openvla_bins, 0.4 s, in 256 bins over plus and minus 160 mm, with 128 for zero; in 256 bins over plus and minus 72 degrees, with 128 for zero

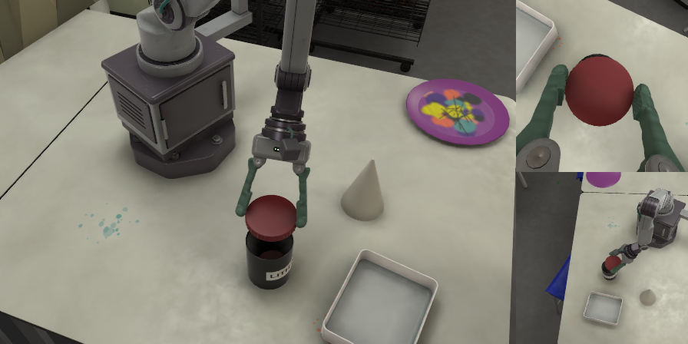R 22 65 808, -14 98 16, -97 -17 16, 82. Camera 782, 0 -67 -74

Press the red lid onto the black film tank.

125 144 126 127 127 128 183
